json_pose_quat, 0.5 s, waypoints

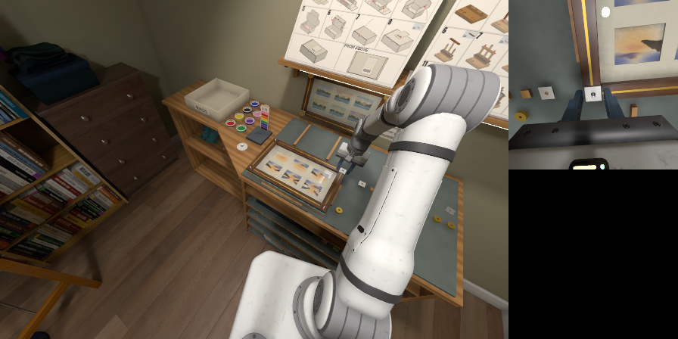R 604 -53 880, 0 0 -100, 31 95 0, 35. Base. Camera -4 173 1526, 59 19 -78, 30 -95 0
{"arm": {"position": [0.604, -0.053, 0.880], "rotation": [0.000, 0.155, 0.988, -0.002], "gripper": 0.035}, "base": [0.000, 0.000, 0.000]}

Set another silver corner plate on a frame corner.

{"arm": {"position": [0.592, -0.098, 0.895], "rotation": [0.003, 0.152, 0.988, -0.001], "gripper": 0.040}}
